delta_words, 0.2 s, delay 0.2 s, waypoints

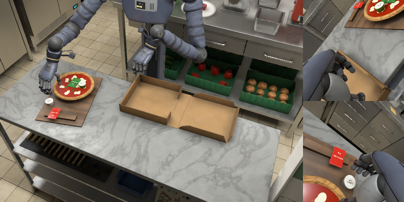R -475 1045 1081, 0 100 1, -39 1 -92, 62, tips 15 8 125, 22 85 125, 4 85 126, -13 85 121, -28 89 109. L -49 1031 1200, 0 100 0, 71 0 70, 29, tips 15 -16 124, 15 -78 125, 6 -43 74, -10 -40 66, -21 -39 60. Base. Camera 1149, 1 72 69, 100 -1 0

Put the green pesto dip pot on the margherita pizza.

R left 36 down 35 near 23 tipaway 0 close 1t500500500i500500500m500500500r500501500l500501499 L right 0 tipaway 0 close 1t500500500i500501500m500500500r500501501l500499500 B500500500
